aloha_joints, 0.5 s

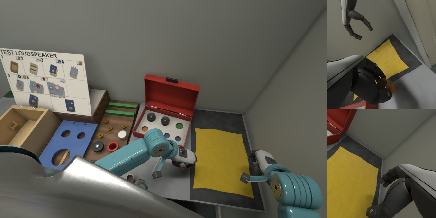R joints -7 12 -13 124 -3 -76 20, 378 -205 154, 0 0 -100, 100 -4 0, 65, tips 15 7 124, 21 87 126, 4 87 125. L joints 2 15 -36 109 28 -65 -27, 308 30 91, 0 0 -100, -44 90 0, 28, tips 15 -25 124, 21 -68 125, 4 -68 125. Torso joints 411. Base. Head 24 53. Camera 105 30 719, 56 24 -79, 40 -92 0
[0.031, 0.261, -0.632, 1.895, 0.481, -1.131, -0.480, 0.29, 0.015, -0.025, 0.124, 0.021, -0.068, 0.125, 0.004, -0.068, 0.125, -0.122, 0.206, -0.220, 2.171, -0.048, -1.333, 0.346, 0.68, 0.015, 0.007, 0.124, 0.021, 0.087, 0.126, 0.004, 0.087, 0.125, 0.411, 0.000, 0.000, 0.000, 0.413, 0.919]

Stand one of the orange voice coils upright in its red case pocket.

[0.182, 0.413, -0.455, 1.770, 0.878, -1.214, -0.654, 0.13, 0.016, -0.035, 0.122, 0.021, -0.062, 0.124, 0.004, -0.065, 0.124, -0.122, 0.206, -0.220, 2.170, -0.047, -1.333, 0.346, 0.68, 0.015, 0.007, 0.124, 0.021, 0.087, 0.126, 0.004, 0.087, 0.125, 0.411, 0.000, 0.000, 0.000, 0.411, 0.919]
